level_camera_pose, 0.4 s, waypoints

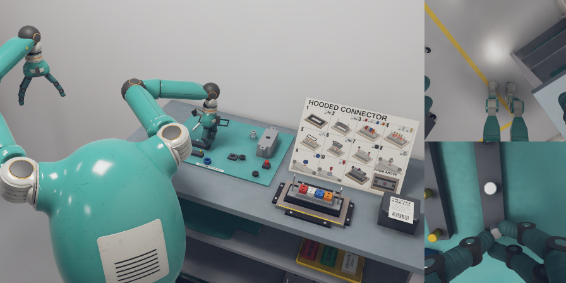R 20 985 1504, -1 100 0, 44 0 90, 0, tips 0 -10 144, 12 11 146, -12 -1 143. L -613 758 1429, 0 100 0, 89 0 46, 126, tips 0 75 145, 12 -74 147, -12 -74 147. Base. Camera 1031, 2 55 84, 100 -4 0
R505746626499600500544500590000t500500500i500500500m500500500 L347689607500600500589500546126t500500500i500500500m500500500 B500500500

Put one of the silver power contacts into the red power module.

R508719623t500510496i500488495m500496498
